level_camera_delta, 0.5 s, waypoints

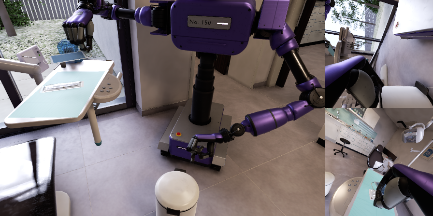R -429 350 1105, 2 96 -27, -14 -26 -96, 0, tips 29 74 196, 32 92 197, 12 79 109, -18 76 98, -39 73 89. L 198 983 876, -47 71 -53, 84 18 -51, 0, tips 36 -77 140, 30 -83 218, 10 -76 130, -17 -70 116, -39 -68 104. Camera 1354, 0 55 83, 100 0 0

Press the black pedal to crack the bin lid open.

R609462450498507490500t500503498i500497498m500499504r500499502l501499502 L500500500t500500500i500500500m500500500r500500500l500500500
